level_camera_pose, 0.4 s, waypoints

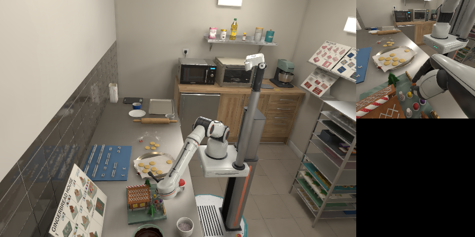R -45 1029 1052, -43 84 34, 60 -1 80, 1, tips 18 50 177, 23 81 178, 9 64 89, -15 61 80, -31 59 72. Base. Camera 1100, 3 46 89, 100 -6 0
R489757513457584534560499580001t500500500i500500500m500500500r500500500l500500500 B500500500

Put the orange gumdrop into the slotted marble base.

R490763511458585532560499580000t501507498i500493498r500501500l501499501
